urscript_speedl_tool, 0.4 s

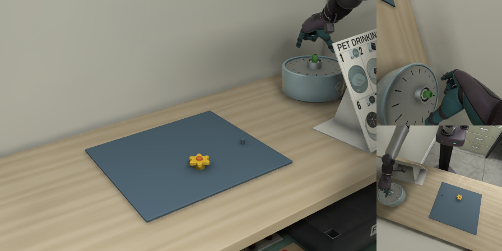R 393 476 1459, 25 89 39, -83 0 55, 71, tips 15 -12 123, 15 105 124, 6 43 78, -10 40 66, -22 40 59. Base. Camera 636, -2 45 89, 100 5 0

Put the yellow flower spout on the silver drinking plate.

speedl(in_tool([0.002, 0.001, -0.017, 0.00, 0.00, 0.00]), a=5)
rq_move(97)
set_thumb([0.000, 0.025, 0.005])
set_index([0.002, -0.024, 0.005])
set_middle([0.000, 0.000, 0.000])
set_ring([0.000, 0.000, 0.000])
set_little([0.000, 0.000, 0.000])
set_base([0.000, 0.000, 0.000])
